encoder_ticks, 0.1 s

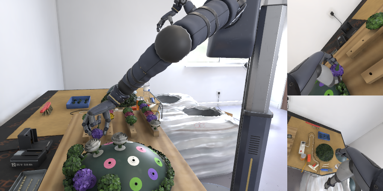R joints 68 77 -28 114 81 -98 30, 455 -393 604, 0 0 -100, 100 0 0, 96, tips 15 -12 123, 21 106 124, 4 106 125, -13 107 122, -28 104 102. L joints 41 61 -78 96 11 -65 91, 502 425 145, 0 21 -98, -86 -50 -11, 37, tips 15 -18 124, 24 -70 125, 6 -71 125, -10 -42 57, -22 -41 51. Torso joints 838. Base. Camera 71 1004 471, 36 -90 -24, -93 -37 1
2824,2922,1730,3344,2973,932,2387,96,15,-12,123,21,106,124,4,106,125,-13,107,122,-28,104,102,2510,2741,1155,3144,2176,1305,3086,37,15,-18,124,24,-70,125,6,-71,125,-10,-42,57,-22,-41,51,838,0,0,2048

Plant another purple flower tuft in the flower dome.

2825,2922,1730,3344,2973,931,2387,96,15,-12,123,21,106,124,4,106,125,-13,107,122,-28,104,102,2532,2709,1135,3116,2153,1264,3008,22,16,-30,122,23,-63,124,6,-65,123,-10,-43,56,-22,-42,51,838,0,0,2048
